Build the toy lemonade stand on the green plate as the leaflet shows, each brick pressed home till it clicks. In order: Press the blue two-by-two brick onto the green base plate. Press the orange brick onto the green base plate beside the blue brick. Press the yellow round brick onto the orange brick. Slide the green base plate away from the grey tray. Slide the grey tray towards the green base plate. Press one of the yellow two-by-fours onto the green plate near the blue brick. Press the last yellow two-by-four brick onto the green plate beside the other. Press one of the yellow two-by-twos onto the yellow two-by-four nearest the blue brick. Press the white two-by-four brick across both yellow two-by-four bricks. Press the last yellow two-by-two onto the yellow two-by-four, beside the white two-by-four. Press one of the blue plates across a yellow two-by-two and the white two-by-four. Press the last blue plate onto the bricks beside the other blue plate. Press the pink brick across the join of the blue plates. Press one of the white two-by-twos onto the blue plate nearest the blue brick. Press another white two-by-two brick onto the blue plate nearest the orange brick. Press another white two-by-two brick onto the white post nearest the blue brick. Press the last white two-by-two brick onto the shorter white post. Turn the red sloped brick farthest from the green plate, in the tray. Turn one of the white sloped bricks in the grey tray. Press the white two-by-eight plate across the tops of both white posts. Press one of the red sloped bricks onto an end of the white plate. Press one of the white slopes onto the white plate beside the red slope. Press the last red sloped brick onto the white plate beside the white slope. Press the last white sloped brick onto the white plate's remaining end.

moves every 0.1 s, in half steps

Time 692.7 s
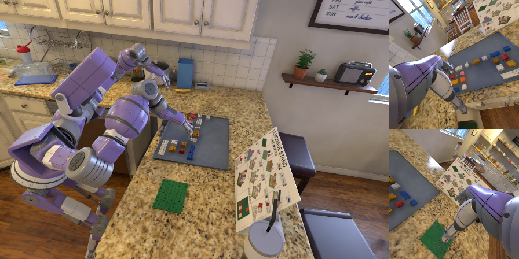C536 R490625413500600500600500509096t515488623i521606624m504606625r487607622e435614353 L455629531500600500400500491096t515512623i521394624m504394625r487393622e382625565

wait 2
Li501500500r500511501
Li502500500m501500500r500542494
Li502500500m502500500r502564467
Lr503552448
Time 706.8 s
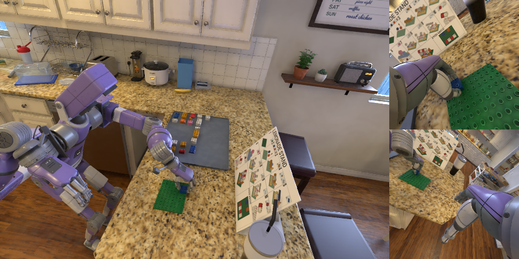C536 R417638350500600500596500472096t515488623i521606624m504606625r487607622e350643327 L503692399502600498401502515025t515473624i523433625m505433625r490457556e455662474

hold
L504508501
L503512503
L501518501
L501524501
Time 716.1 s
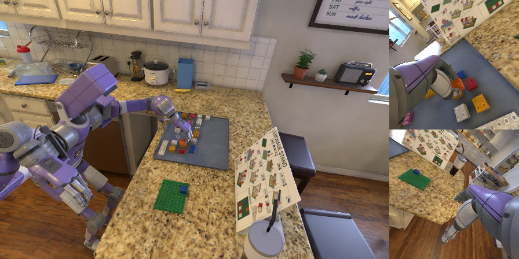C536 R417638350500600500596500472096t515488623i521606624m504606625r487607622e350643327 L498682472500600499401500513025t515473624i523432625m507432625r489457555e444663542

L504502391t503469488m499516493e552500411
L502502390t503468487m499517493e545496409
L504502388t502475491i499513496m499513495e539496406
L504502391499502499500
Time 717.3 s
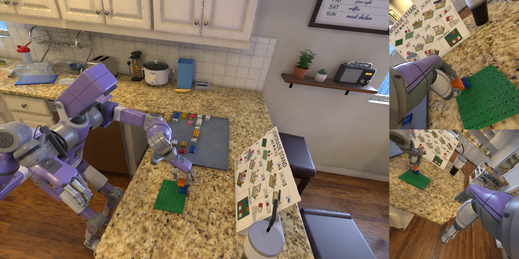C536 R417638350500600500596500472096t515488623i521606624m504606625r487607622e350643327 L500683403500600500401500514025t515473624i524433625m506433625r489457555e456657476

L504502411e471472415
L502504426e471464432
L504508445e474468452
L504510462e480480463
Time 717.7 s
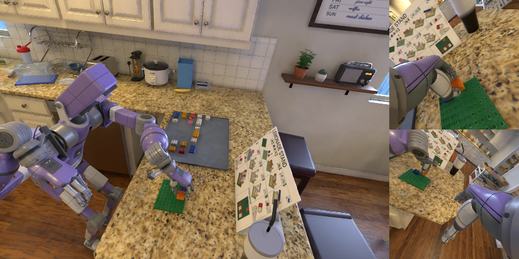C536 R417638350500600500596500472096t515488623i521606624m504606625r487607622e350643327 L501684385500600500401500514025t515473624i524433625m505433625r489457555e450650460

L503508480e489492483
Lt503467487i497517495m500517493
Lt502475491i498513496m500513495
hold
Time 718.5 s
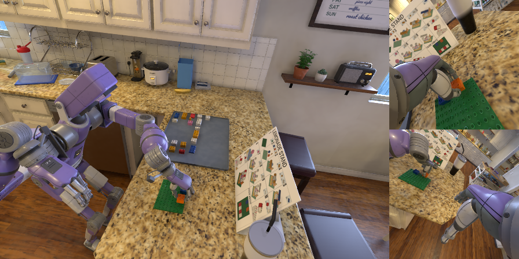C536 R417638350500600500596500472096t515488623i521606624m504606625r487607622e350643327 L501687384502600498401502517026t515473624i524433625m506433625r489457555e450649459

L501524501e504504507
L500522500e501502504
L500518500e501500504
L501510501e501496501
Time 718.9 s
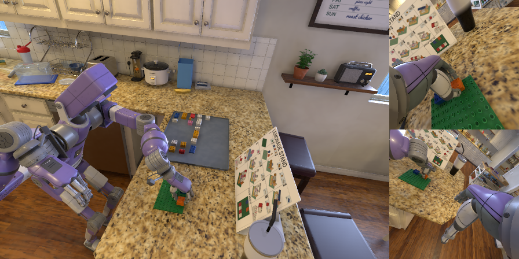C536 R417638350500600500596500472096t515488623i521606624m504606625r487607622e350643327 L501691384502600498401502517026t515473624i524433625m506433625r489457555e450650460

L504506501t503472490i498513496e500496500
Lt503468488i497515495m500515494e500498497
L503506500t504465486i497517495m500517493
L504506501t504463485i497518494
Li498518494
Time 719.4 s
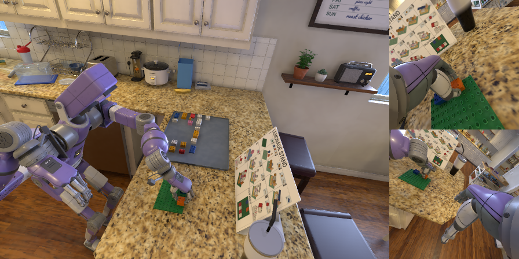C536 R417638350500600500596500472096t515488623i521606624m504606625r487607622e350643327 L501691384502600498401502517025t515473624i523433625m506433625r489457555e450649460

L504510501
L501516501
L501520501
L503524500
L503526500
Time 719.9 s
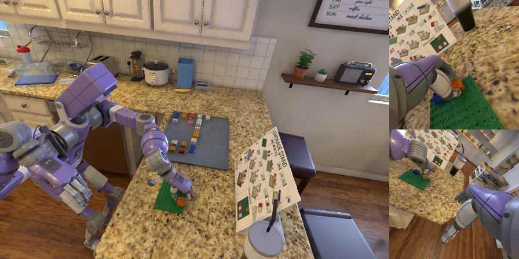C536 R417638350500600500596500473096t515488623i521606624m504606625r487607622e350643327 L501692384502600498401503517025t515473624i524433625m506433624r489457555e450650461

L501528501
L501528501
hold
hold
L503518500t502480494i499509498m499509497
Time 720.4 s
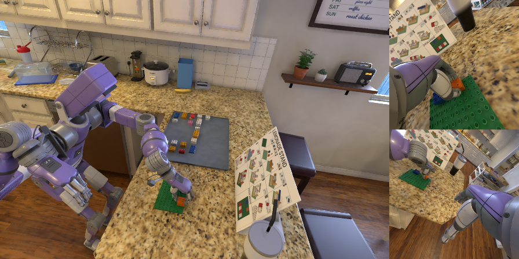C536 R416638350500600500596500472096t515488623i521606624m504606625r487607622e350643327 L501692384503600497401503517025t515473624i524433625m506433624r489457555e450650461

L503508500t500501500i500501500m500501500
L501504501i500499500m500499500
L501504501t500501500i500498500m501498500
L500500500t500501500i500498500m500498500
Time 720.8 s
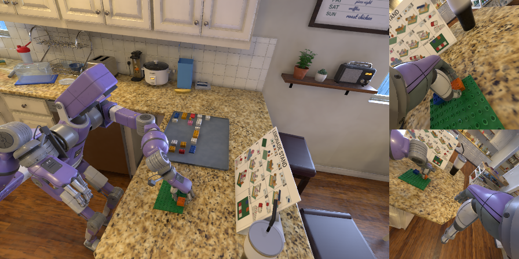C536 R417638350500600500596500472096t515488623i521606624m504606625r487607622e350643327 L501692384502600498401502517030t516476624i524432625m506432625r489457555e450650461

L500494500t500501500i500497500m500497500
L500482500t500506500i500494500m500495500r500501504
L499470501t500505500i500495500r500501505
L500462508t500503500i500498500r501501505
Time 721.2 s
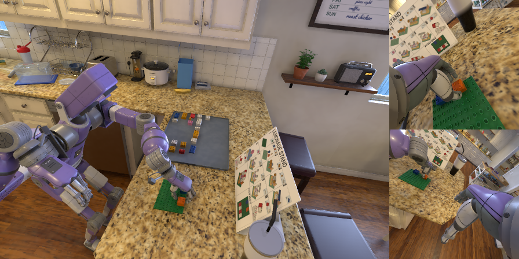C536 R417638350500600500596500472096t515488623i521606624m504606625r487607622e350643327 L501689384502600498401502517039t515481624i524426625m507427625r489458558e450648460

L500458520r501501506
L502464547e521478549
L502474572r500501504e530480580
L503486593
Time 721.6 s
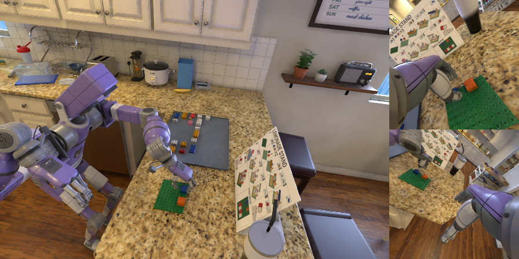C536 R417638349500600500596500472096t515488623i521606624m504606625r487607622e350643327 L502681394502600498401503517040t515481624i524426625m507426625r490459564e454644471

L502496603i500499500r500501502
L503502607500498503500
L502500606
L503500607e502502606
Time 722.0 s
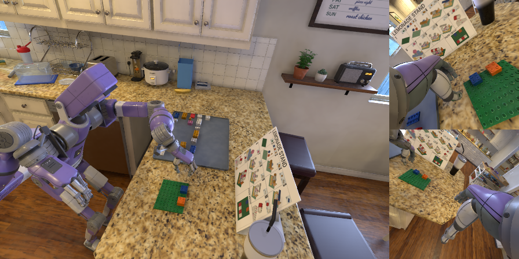C536 R417638350500600500596500473096t515488623i521606624m504606625r487607622e349643327 L502680416502600498401502516040t515481624i524425625m507426625r490460566e459645494

L503500607
L500500605503500503500
L502500606
L503500607
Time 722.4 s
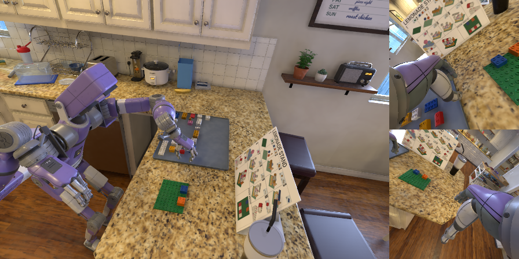C536 R417638350500600500596500473096t515488623i521606624m504606625r487607622e349643327 L503680440502600499401502516040t515481624i524425625m507426625r490460566e457647516

L502500606e469500591
L502500603
L502500606
L502500603
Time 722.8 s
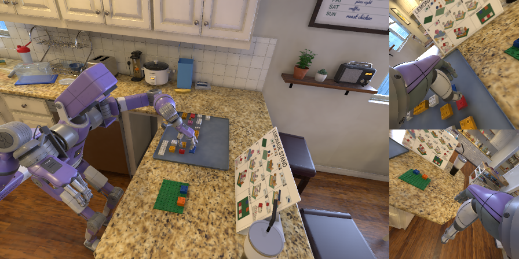C536 R417638350500600500596500473096t515488623i521606624m504606625r487607622e349643327 L503680463501600499401502516040t515481624i524425625m507426625r490460566e449648536

L503500607501498501500
L503500605
L502500606e444500565
L502500603501500501500
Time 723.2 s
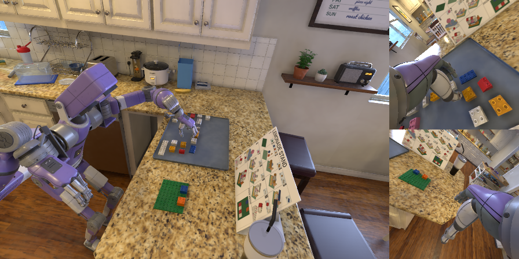C536 R417638350500600500596500472096t515488623i521606624m504606625r487607622e350643327 L504680486501600499401501515040t515481624i524425625m507426625r490460566e437649551

L502498606
L502498603
L503500607
L503500605501500501500
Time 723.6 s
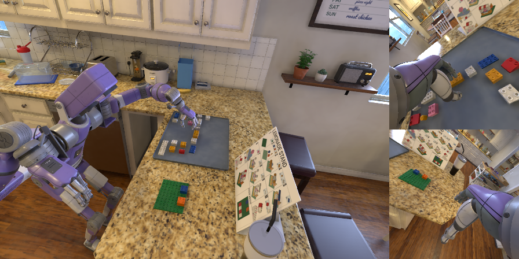C536 R417638350500600500596500473096t515488623i521606624m504606625r487607622e350643327 L504680506501600500401501515040t515481624i524425625m507426625r490460566e425650562

L502500606
L502498603
L502500603
L502500600
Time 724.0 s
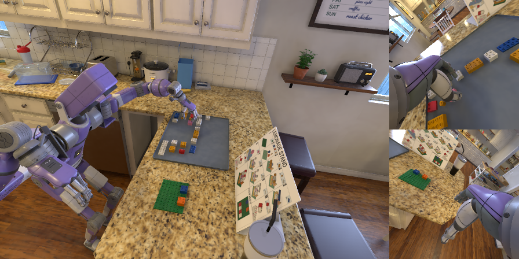C536 R417638350500600500596500472096t515488623i521606624m504606625r487607622e350643327 L505680532500600500401500515040t515481624i524425625m507426625r490460566e416651567

L503500596501498501500
L502500583
L500500571
L500498557
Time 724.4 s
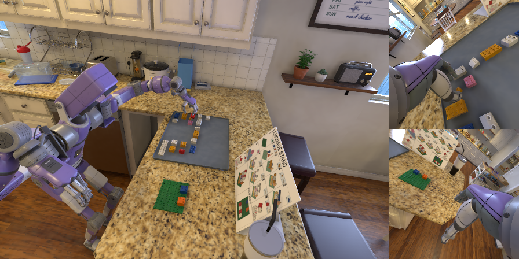C536 R417638350500600500596500472096t515488623i521606624m504606625r487607622e350643327 L505680551499600500401499515040t515481624i524425625m507426625r490460566e412651569

L502498541
L502500521
hold
hold
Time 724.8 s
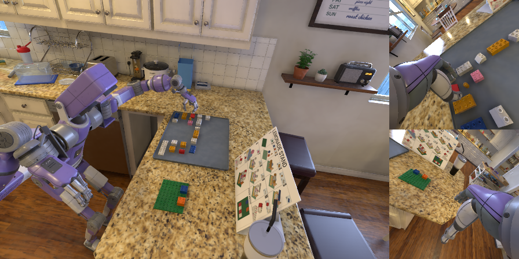C536 R417638350500600500596500472096t515488623i521606624m504606625r487607622e350643327 L505679556499600501401499515040t515481624i524425625m507426625r490460566e411651569

L508516489t500498500i500502500m500502500
L517532480t500495500i500504500m500504500
L517546480
L510552487499500499500i500504500m500504500
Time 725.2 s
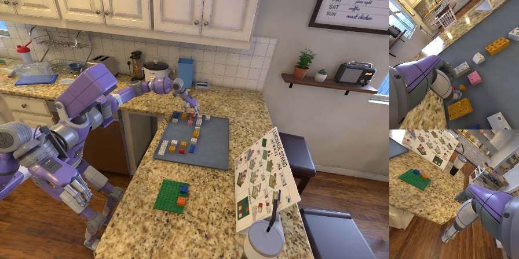C536 R417638350500600500596500472096t515488623i521606624m504606625r487607622e350643327 L508685553499600501401499515033t515477624i524429625m507429625r490460566e413652568

L503546494t500498500i500501500m500501500
L500534500t501486497i499506499m499506499r500499498
L500518500t499500500i500499500m500499500r500499500
L500506500t500489497i499506499m500506498r500500499
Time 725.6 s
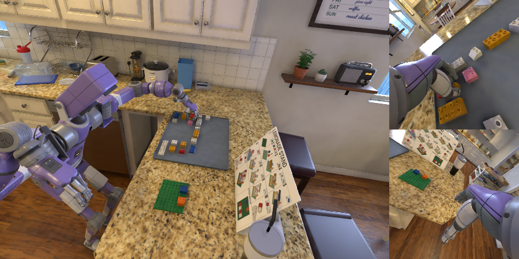C536 R417638350500600500596500472096t515488623i521606624m504606625r487607622e350643327 L508693552500600500401500515021t516469623i523433624m506433624r490459565e412652569

Lt499506502i500499501m500498501r500500501
hold
Lt500506502m500497502
Lt500496500i501504500m500504500
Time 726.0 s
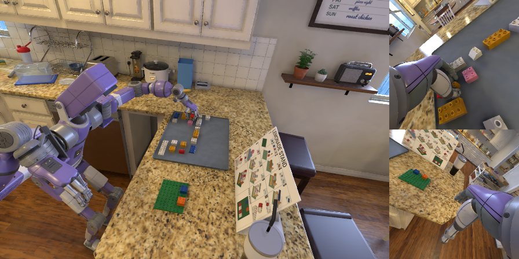C536 R417638350500600500596500472096t515488623i521606624m504606625r487607622e350643327 L508693552500600500401500515027t515474625i523432625m506432625r490459566e412652569

Lt500494500m500505500
Lt500494500i500505500m500505500
Lt500496500i500505500m500504500
Lt500496500i500505500m500505500
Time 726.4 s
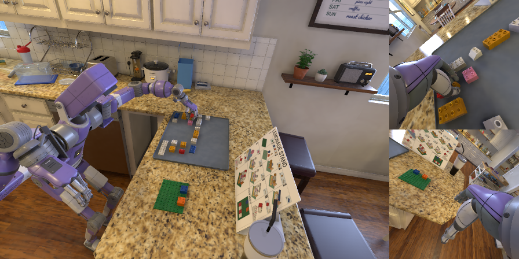C536 R417638350500600500596500472096t515488623i521606624m504606625r487607622e350643327 L508693552500600500401500515016t515468624i524437625m506437625r490459566e412652569

Lt500496500i500505500m500505500
Lt500496500i500505500m500505500
Lt500500499m500500499
Lt501492497i499503498m500503498r500500499
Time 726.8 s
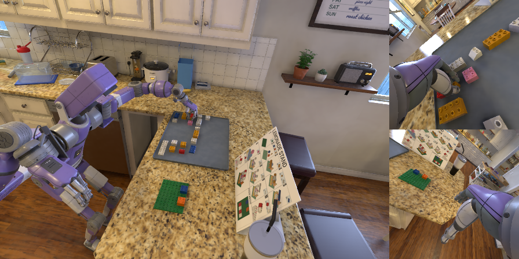C536 R417638350500600500596500472096t515488623i521606624m504606625r487607622e350643327 L508693552500600500401500515010t515466625i524442626m506441626r490459566e412652569

Lt501484494i498506497m500506497r500500497
Lt502481494i498506497m500508497
Lt501486496m500506498r500500497
Lm499507497r500500497
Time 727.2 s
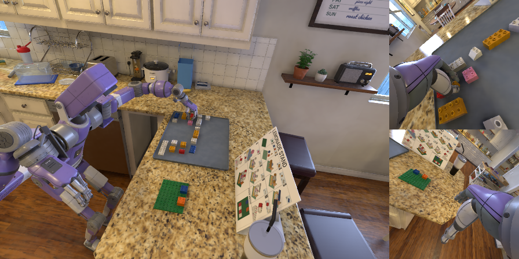C536 R417638350500600500596500472096t515488623i521606624m504606625r487607622e350643327 L508693552500600500401500515007t515464624i524442625m507441625r490459563e412652569

hold
Lr500500497
Lt501486495r500500497
Li499508498m500507497
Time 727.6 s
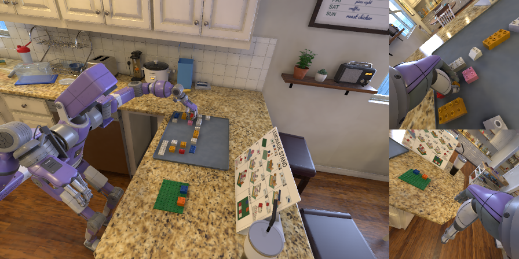C536 R417638350500600500596500472096t515488623i521606624m504606625r487607622e350643327 L508693552500600500401500515007t515464624i524442625m506441625r490459560e412652569

Lt501485495r500499497
Li498508497m500508497
Li498508497
Lt502484494m500508496r500499499
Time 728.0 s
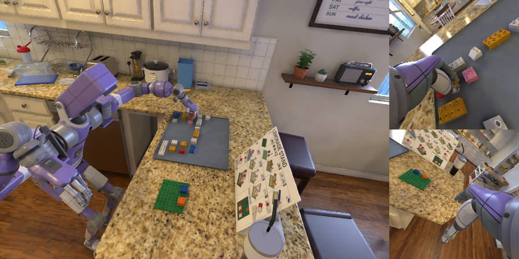C536 R417638350500600500596500472096t515488623i521606624m504606625r487607622e350643327 L508693552500600500401500515007t515464624i524442625m506442625r490458556e412652569

hold
L500490500t502483494m500508496r499499499
L500474500i498509497
L500458486
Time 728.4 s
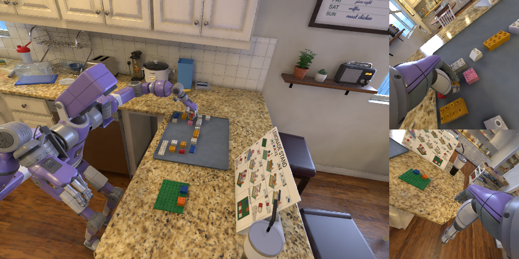C536 R417638350500600500596500472096t515488623i521606624m504606625r487607622e350643327 L508691552500600500401500515007t515464624i524442625m506442625r489457555e412652569

L500448469t502482493m500509496
L498456442
L498474414
L495490397
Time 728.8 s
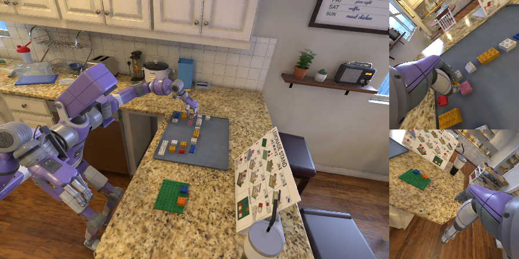C536 R417638350500600500596500472096t515488623i521606624m504606625r487607622e350643327 L508682540500600500401500515007t515463624i524442625m506441625r489457555e416652567

L497498393
L497500393
L497502393
L497502393e547498470
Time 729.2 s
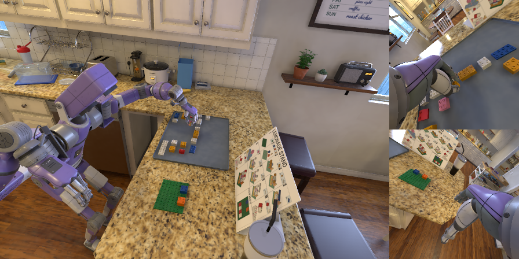C536 R417638350500600500596500472096t515488623i521606624m504606625r487607622e350643327 L507681517500600500401500515007t515463624i524442625m507441625r489457555e424653562

L497502390
L497500393499500499500
L497502393
L495500391
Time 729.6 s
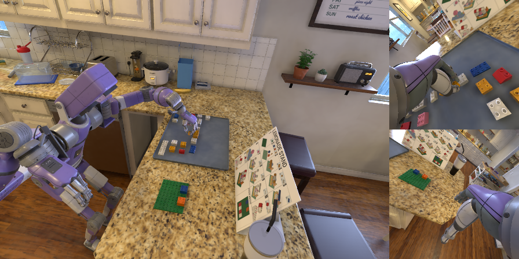C536 R417638350500600500596500472096t515488623i521606624m504606625r487607622e350643327 L506682492500600500401500514007t515463624i524442625m507441625r489457555e436653553

L497500393e556498438
L497502393e555494430
L497502393e552494425
L497502393e546496425
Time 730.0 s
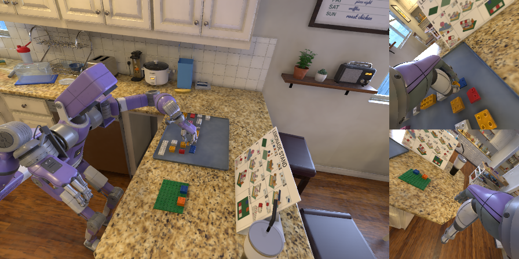C536 R417638350500600500596500472096t515488623i521606624m504606625r487607622e349642327 L505682468500600500401500514007t515463624i524442625m507441625r489457555e448652538

L495500394e543496416
L497500395e538496414
L497500393e532494411
L497502393e526494408
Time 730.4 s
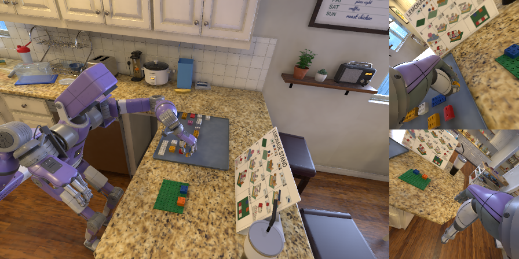C536 R417638350500600500596500472096t515488623i521606624m504606625r487607622e350643327 L505682445500600500401500515007t515463624i524442625m507441625r489457555e456651518

L497502393
L495500394500500497500
L495500391
L497502390
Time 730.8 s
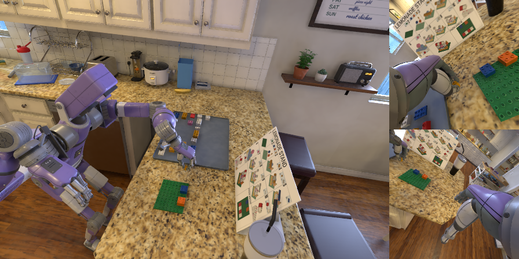C536 R417638350500600500596500472096t515488623i521606624m504606625r487607622e350643327 L504682424501600500401501514007t515463624i524442625m507441625r489457555e459650496

L497502390t501483494i498510496e490486394
L495500397
L497500398
L497504410e468484407
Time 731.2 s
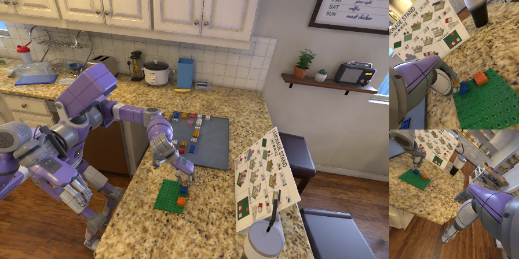C536 R417638350500600500596500472096t515488623i521606624m504606625r487607622e350643327 L503683398500600500401500514007t515464624i524442625m507442625r489457555e455648473

L497502421e464480417
L500500438497500497500e467488431
L500502452
L500502472
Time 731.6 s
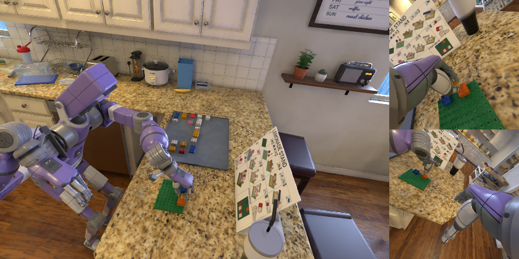C536 R417638350500600500596500472096t515488623i521606624m504606625r487607622e350643327 L502683384501600500401501514007t515464624i524442625m507442625r489457555e448645456

hold
L501500499
hold
hold
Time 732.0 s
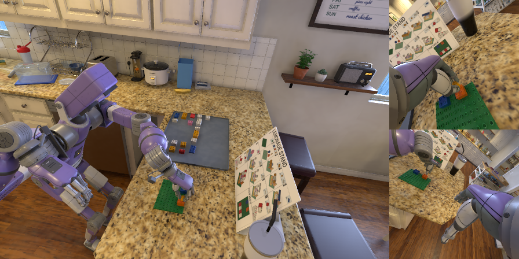C536 R417638350500600500596500472096t515488623i521606624m504606625r487607622e350643327 L502683381502600499401502514007t515464624i524442625m507442625r489457555e446645455

L503506500
L503514500501500501500
L501518499
L501516499
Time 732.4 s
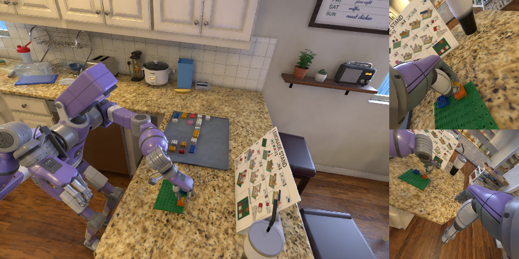C536 R417638350500600500596500472096t515488623i521606624m504606625r487607622e350643327 L503686381501600500401501514007t515464624i524442625m507442625r489457555e446646454

L500512500
L501506501
hold
L503504500
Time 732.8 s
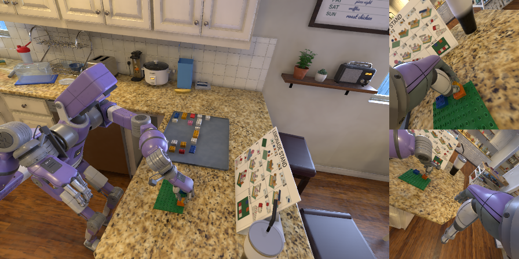C536 R417638350500600500596500472096t515488623i521606624m504606625r487607622e349643327 L503687381501600500401501515007t515464624i524442625m507442625r489457555e446647454

L504504501
L504506501
L503508500
L500512500
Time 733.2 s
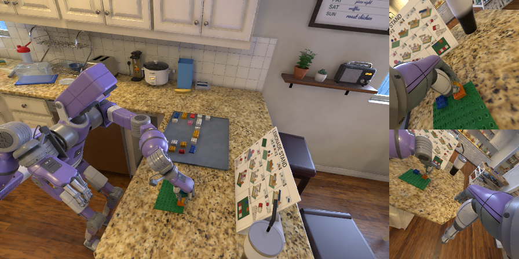C536 R417638350500600500596500472096t515488623i521606624m504606625r487607622e349643327 L503687381501600500401501515007t515464624i523442625m507442625r489457555e446647454

L500516500
L500520500
L500522500
hold
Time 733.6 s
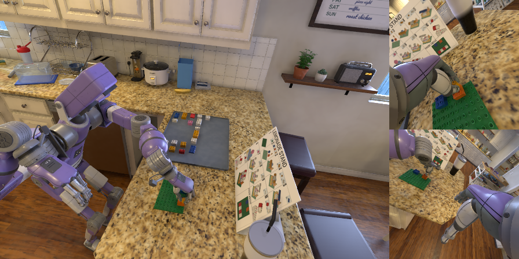C536 R417638350500600500596500472096t515488623i521606624m504606625r487607622e349643327 L503687381502600499401502515006t515463624i524442625m507442625r489457555e446647454

Lt502482493i498509497
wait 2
L500510500
L500504500
L500496500
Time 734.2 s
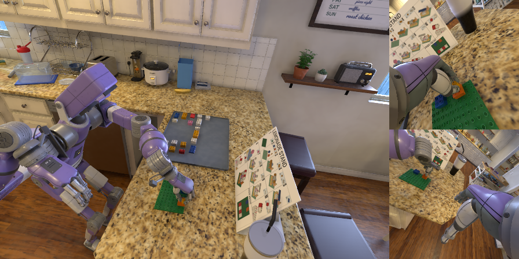C536 R417638350500600500596500472096t515488623i521606624m504606625r487607622e350643327 L503688381501600499401501515007t515464624i523442625m507442625r489457555e446648454

L500492500
L500490500
hold
hold
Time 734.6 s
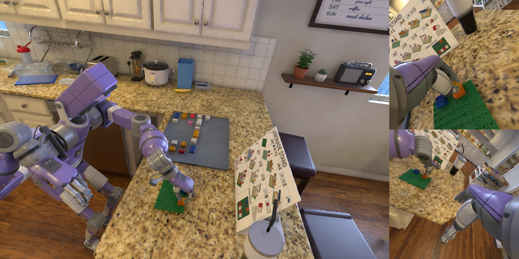C536 R417638350500600500596500472096t515488623i521606624m504606625r487607622e350643327 L503687381501600500401501514007t515464624i523442625m507442625r489457555e446647454

hold
L501494501497498503500
L504488501494498503500
L504494501
